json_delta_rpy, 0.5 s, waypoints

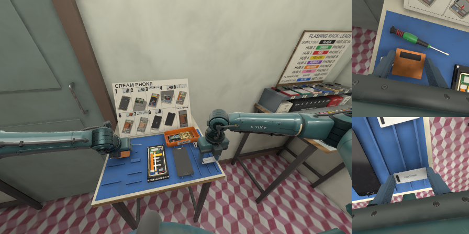R 399 -212 33, -1 0 -100, 3 -100 0, 65. L 520 169 28, 51 1 -86, 3 -100 0, 61. Base. Camera 116 -16 478, 80 -14 -58, -18 -98 0

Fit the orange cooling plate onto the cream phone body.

{"right": {"position": {"x": 0.0, "y": 0.0, "z": -0.1}, "rotation": {"roll": 0.0, "pitch": 0.0, "yaw": -0.1}, "grip": 0.58}, "left": {"position": {"x": -9.6, "y": -19.3, "z": 14.2}, "rotation": {"roll": 0.0, "pitch": 0.0, "yaw": -11.0}, "grip": 0.54}}
